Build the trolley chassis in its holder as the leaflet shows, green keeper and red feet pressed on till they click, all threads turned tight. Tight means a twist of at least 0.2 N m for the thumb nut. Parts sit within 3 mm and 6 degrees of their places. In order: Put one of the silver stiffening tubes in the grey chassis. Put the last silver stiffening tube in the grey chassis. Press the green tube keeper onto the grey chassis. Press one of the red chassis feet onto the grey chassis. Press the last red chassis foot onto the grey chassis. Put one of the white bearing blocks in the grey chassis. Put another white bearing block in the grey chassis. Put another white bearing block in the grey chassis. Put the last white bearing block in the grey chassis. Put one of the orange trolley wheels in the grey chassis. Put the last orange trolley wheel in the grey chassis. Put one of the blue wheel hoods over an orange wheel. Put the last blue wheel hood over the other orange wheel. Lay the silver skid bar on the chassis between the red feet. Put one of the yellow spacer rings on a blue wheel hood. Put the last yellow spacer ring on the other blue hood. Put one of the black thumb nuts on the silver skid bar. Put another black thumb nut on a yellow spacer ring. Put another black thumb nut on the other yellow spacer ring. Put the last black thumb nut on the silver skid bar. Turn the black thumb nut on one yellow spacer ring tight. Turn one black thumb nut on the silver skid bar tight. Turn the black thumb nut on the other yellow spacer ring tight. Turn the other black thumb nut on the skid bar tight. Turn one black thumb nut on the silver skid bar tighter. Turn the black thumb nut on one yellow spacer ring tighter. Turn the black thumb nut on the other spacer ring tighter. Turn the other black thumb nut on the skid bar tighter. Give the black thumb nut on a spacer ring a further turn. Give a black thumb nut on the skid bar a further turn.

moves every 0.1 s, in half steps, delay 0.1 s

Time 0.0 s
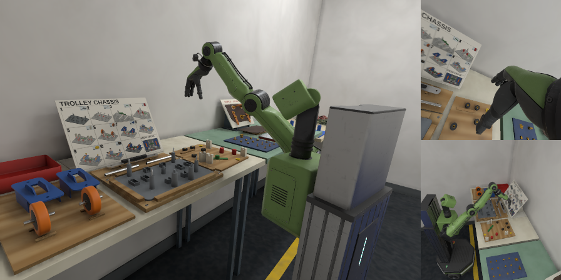C515 R482523525500600500440500580096t515488623i521606624m504606625r487607622e547523484

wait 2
Ri501500500r500489501
Ri502500500m501500500r500458494
Ri502500500m502500500r502437467
Rm502500500r503451448
Rr502480458
Rr501497480
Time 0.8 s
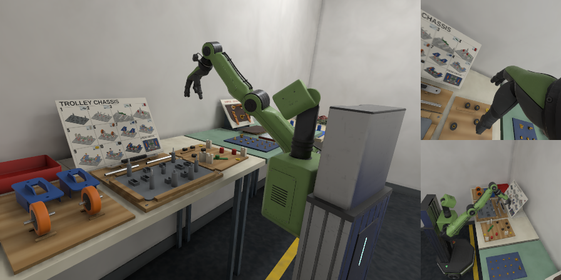C515 R482523525500600500440500580096t515488623i523606624m506606625r490540574e547523484

Rr500499493
Rt500501500i500498501m500499500r500500495
R505496506497504503500t500509501i500488501m500491500
R511492519493512510500t500511501i500486501m500488500
R519490531491520513500t500514501i501489500m500488500
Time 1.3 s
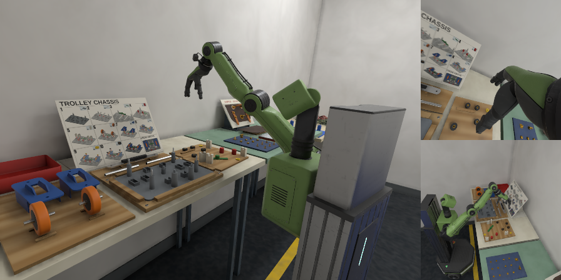C515 R482522526498600499442500582090t515493624i523597626m506601625r490540566e547524486

R523488536489522514500t500512500i501490500m500488500
R525486535490522516500t500512500i500489500m500488500
R526488537490522516500t500513500i500489500m500488500
R526490537488524517500t500512500i500489500m500488500
R528490536488524517500t500510500i500488500m500488500
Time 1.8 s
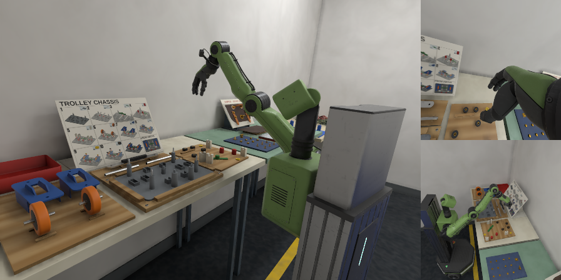C515 R488519536482598491460502592052t515513624i524579626m506581625r490540566e550526494

R528490536490522516500t500509500i500488500m500488500
R528490536490522516500t500509500i500493500m500495500
R525492530487526515500t500504500i500496500m500495500
R522496523483530515500t500504500m500496500
R514496516481534516500t500502499i500497499m500498499
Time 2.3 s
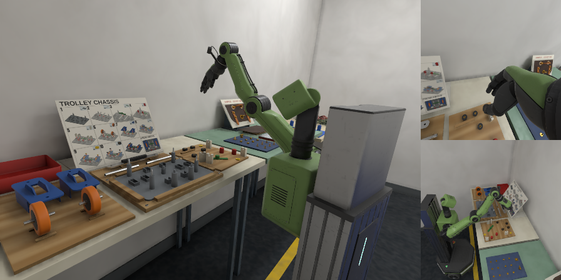C515 R495516544464592486483508598026t515525625i524566626m506568626r490540566e553528500

R507498510479538516500t501510497i499494498m500496498r500500498
R501494506482534517500t500503500i500499500m500498500r501500500
R496490506491524518500t500506499i500498499m500496499r500500499
R494484505503510516500t501509498i499496499m500495499r500500497
R495482504511498515500t500497501i500503501m500502501r500500501
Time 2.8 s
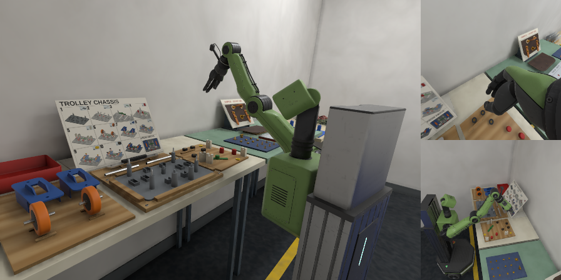C515 R495514547445582487508520598011t516535623i523561624m506562624r490540564e554530502

R497480503511498515500t499493502r500500502
R503482501504506514500
R514476507502510519500
R531466519509510524500
R557464542515510522500
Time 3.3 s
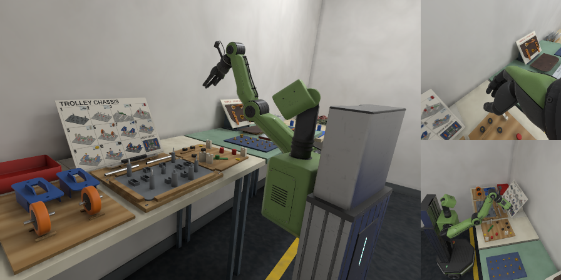C515 R496508549433574496510515598022t515528625i524565626m506565625r490540566e553536507

R583468561517508514500
R601472570521508508500
R605476570522510505500
R609482564521512503500
R614486560521514503500
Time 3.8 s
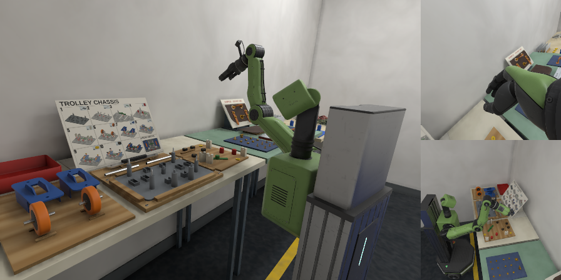C515 R524499568426565517519495598022t515528625i524565626m506565625r490540566e565541519

R617490554521516502500
R620494550520516500500
R621498543516518497500
R623504538514520498500
R625508532514522496500
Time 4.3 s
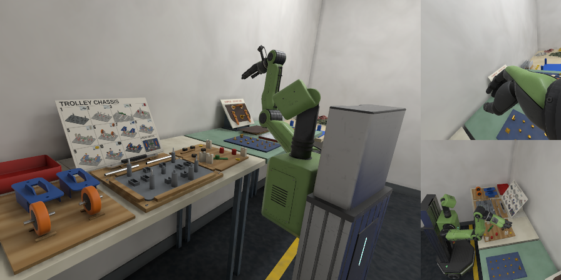C515 R554497581430561538532480592022t515528625i524565626m506565625r490540566e581547529

R627512527513522494500
R626520521512524492500
R624528515511524490500
R617542510511526486500
R608558501512528479500
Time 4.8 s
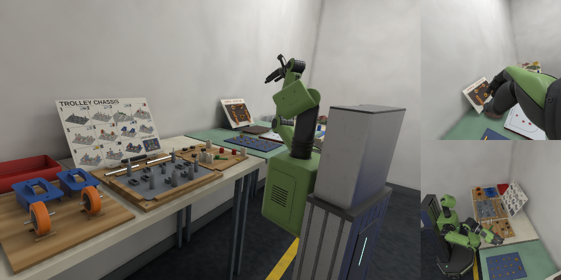C515 R589502587445559559550467580022t515528625i524565626m506565625r490540566e600557536

R577580491516528468500
R536604479517522457500
R495618469512514450500
R470620463508504450500
R457616458503496454500
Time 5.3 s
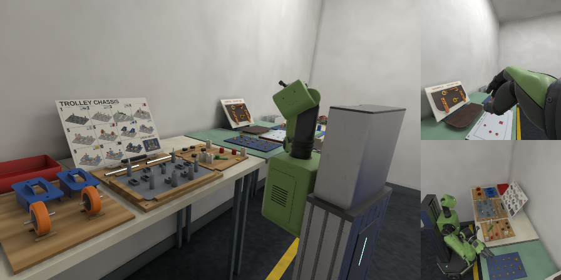C515 R601531581483563576543435563022t515528625i524565626m506565625r490540566e617588537

R451614456499492461500
R452614458496490467500
R459612464495490474500
R470598472493492481500
R482578484493494490500
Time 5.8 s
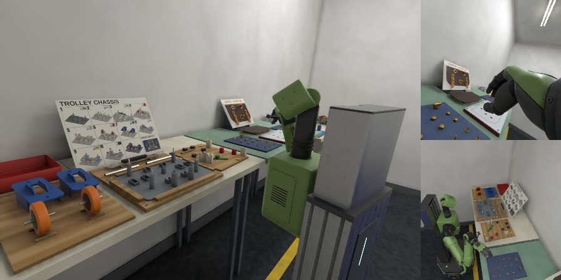C515 R592559572496566575519427565022t515528625i524565626m506565625r490540566e626610529

R488550492494498496500
R495520498
hold
R497500499
hold
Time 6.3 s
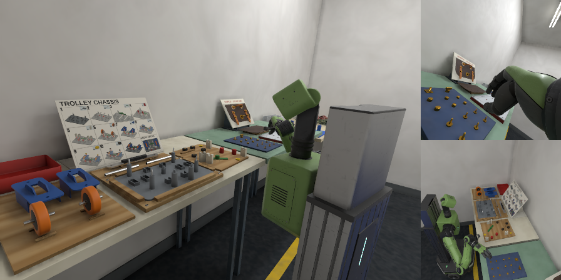C515 R590568570497568573516428568022t515528625i524565626m506565625r490540566e628613527

R498498501
R498492501e496494502
R500486500e498486501
R499480498e500478500
R499474498e502472499
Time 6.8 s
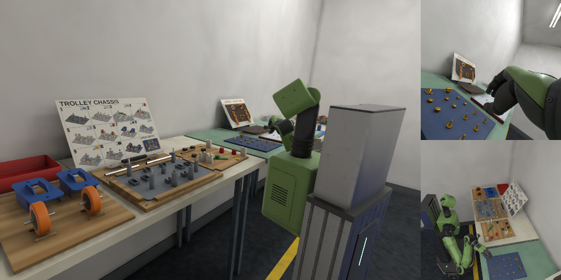C515 R590566570497569573516429568022t515528625i524565626m506565625r490540566e628611527

R500468500e502466499
R500462500e498462501
R500456500e493458503
R498454501e489458505
R498460501e495460503
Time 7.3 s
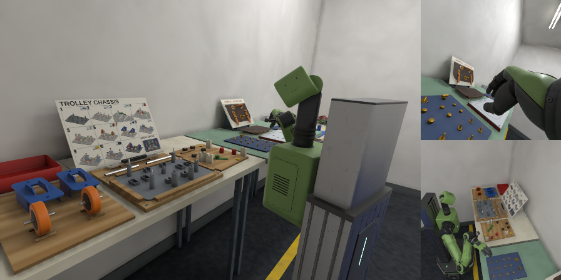C515 R590555570497569573516429568022t515528625i524565626m506565625r490540566e626600528

R499462498e498462501
R499462498e498462501
R499464498500500500500e500462500
R500462500e502462499
R500460500e502460499
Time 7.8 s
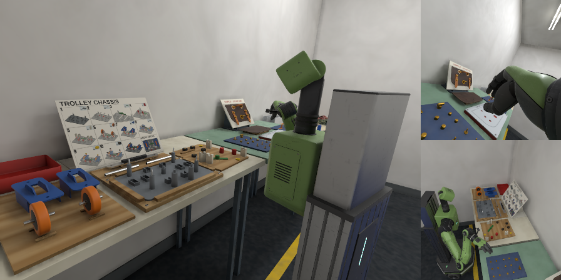C515 R590545570497569572516429568022t515528625i524565626m506565625r490540566e626590528

R500458500e500458500
R500458500e498458501
R500460500e500460500
R500462500e502462499
R500462500e502462499
